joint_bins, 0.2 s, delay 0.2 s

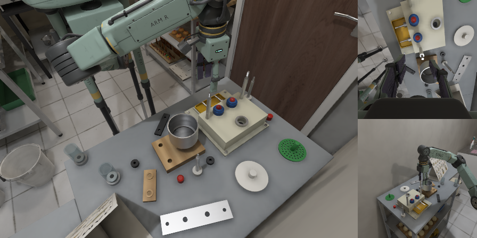R joints 30 119 -68 91 121 -108 -6, 638 190 228, 0 1 -100, 98 -19 0, 57. Torso joints 596. Base. Camera 990 -92 609, -56 27 -78, 50 86 -6

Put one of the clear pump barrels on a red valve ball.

157 117 141 148 128 124 120 121 128 128 128 128
